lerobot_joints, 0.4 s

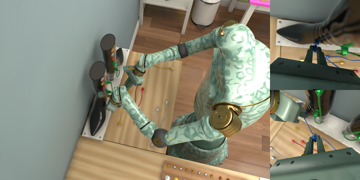R joints 45 8 -44 95 60 -98 37, 542 16 144, 42 39 -82, 68 -73 0, 12. L joints 54 15 -44 77 62 -103 62, 614 135 101, 37 -4 -93, -12 -99 -1, 14. Torso joints 341. Base. Camera 348 730 1459, 9 -47 -88, -97 -22 2
{"right_j1.pos": 45.0, "right_j2.pos": 7.7, "right_j3.pos": -43.6, "right_j4.pos": 95.1, "right_j5.pos": 59.7, "right_j6.pos": -98.0, "right_j7.pos": 36.8, "right_grip.pos": 11, "left_j1.pos": 53.8, "left_j2.pos": 14.9, "left_j3.pos": -44.3, "left_j4.pos": 76.6, "left_j5.pos": 61.6, "left_j6.pos": -102.9, "left_j7.pos": 62.4, "left_grip.pos": 13, "t1.pos": 340.8, "forward.pos": 0.0, "left.pos": 0.0, "turn_left.pos": 0.0}

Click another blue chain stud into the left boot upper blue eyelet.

{"right_j1.pos": 45.0, "right_j2.pos": 7.7, "right_j3.pos": -43.6, "right_j4.pos": 95.0, "right_j5.pos": 59.7, "right_j6.pos": -98.0, "right_j7.pos": 36.8, "right_grip.pos": 0, "left_j1.pos": 53.9, "left_j2.pos": 14.9, "left_j3.pos": -44.1, "left_j4.pos": 76.3, "left_j5.pos": 61.5, "left_j6.pos": -102.0, "left_j7.pos": 61.8, "left_grip.pos": 22, "t1.pos": 340.7, "forward.pos": 0.0, "left.pos": 0.0, "turn_left.pos": 0.0}
